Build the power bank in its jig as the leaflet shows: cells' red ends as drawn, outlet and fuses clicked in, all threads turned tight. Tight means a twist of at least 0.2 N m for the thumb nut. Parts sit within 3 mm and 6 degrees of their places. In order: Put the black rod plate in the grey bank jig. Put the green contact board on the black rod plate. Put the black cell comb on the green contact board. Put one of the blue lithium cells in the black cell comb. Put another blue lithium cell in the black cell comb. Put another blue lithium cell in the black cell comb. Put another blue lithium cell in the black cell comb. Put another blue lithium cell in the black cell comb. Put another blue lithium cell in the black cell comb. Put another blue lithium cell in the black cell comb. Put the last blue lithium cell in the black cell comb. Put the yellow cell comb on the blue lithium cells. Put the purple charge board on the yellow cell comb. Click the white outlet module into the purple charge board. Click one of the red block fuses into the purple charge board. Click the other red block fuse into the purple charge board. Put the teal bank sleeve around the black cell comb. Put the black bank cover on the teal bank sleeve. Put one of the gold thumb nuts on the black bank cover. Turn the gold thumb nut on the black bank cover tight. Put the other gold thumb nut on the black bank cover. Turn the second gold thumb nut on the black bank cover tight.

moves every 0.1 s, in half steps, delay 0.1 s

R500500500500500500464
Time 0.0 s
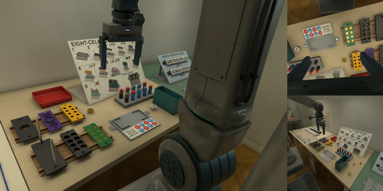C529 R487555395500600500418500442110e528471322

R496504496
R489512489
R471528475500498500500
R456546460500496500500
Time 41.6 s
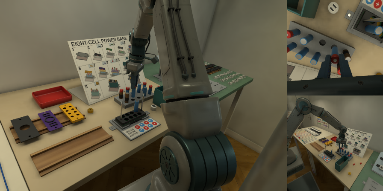C529 R499597449501600500469500405017e510495375

R492458444500532500500
R489478435498536500500
R491486435498538500500
R496488438500538500500
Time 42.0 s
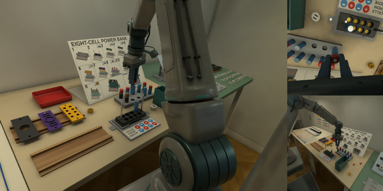C529 R497589438501600500448500414017e511487364

R502488441500538500500
R514490444500538500500
R527490451498538500500
R540490458498538500500
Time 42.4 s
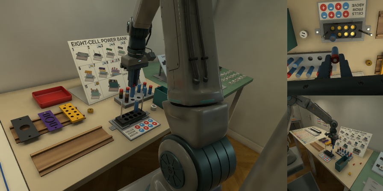C529 R499587426501600500427501432017e512481354

R546492463500536500500
R541502472500528500500
R530512481500520500500
R513512493
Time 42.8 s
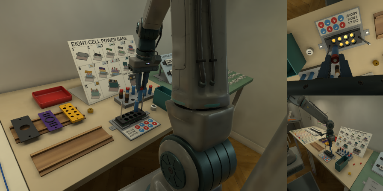C529 R507586419500600500413500450017e516478347

hold
R500500500500500500500
hold
R500502500
R500516502
R500534502
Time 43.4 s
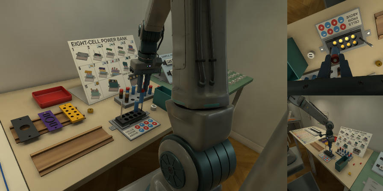C529 R508588418500600500412500453017e516478347

R500550500
R500558500
R500548500
R500532500
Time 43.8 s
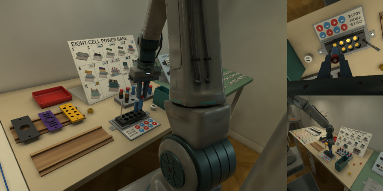C529 R508597418500600499412500453017e514480352

R500520498
R500518500
R500518500
R500518500
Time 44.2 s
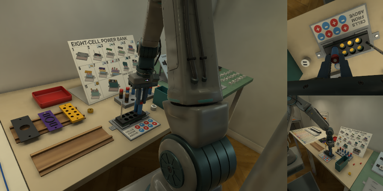C529 R508602418500600499412500453017e513482356

R500512500
hold
hold
hold
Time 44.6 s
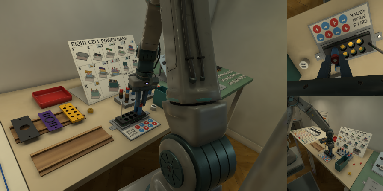C529 R508605418500600499412500453017e512483357

R500500500500500500510
R500500500500500500506
hold
hold
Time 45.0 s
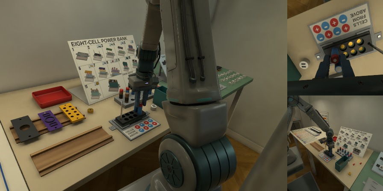C529 R508605418500600499412500453023e512483357

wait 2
R500476500
R500450500
R500420502500502500500
R497408506500506500500
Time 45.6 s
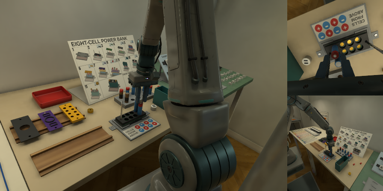C529 R508598418500600500412500453023e513481354

R489420527500516500500
R479448548500528500500
R472488565498534500500e462524540
R471514569498538500505
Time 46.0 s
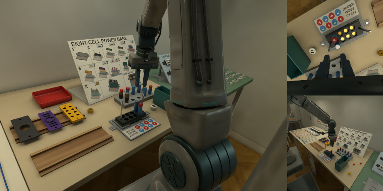C529 R505584425500600500406500466023e515479350

R471528569500538500500
R473530569502540500500
R473532569502540500500
R471532569500540500500
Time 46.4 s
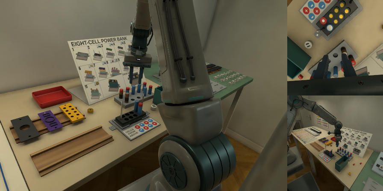C529 R500589440501600500400500493028e506487361

R471532569500538500500
R473530567500538500500
R476526559502532500500
R481522546502526500500
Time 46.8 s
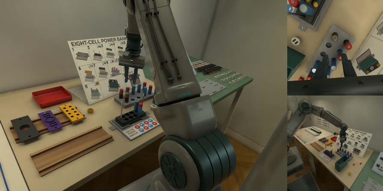C529 R494596454501600499402501521028e498498373

R489512525502514502500
hold
hold
R500500500500500500500
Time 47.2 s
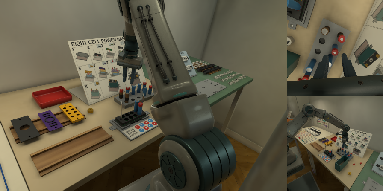C529 R492598458500600500404500529028e496504378

hold
hold
R502520500
R502540500
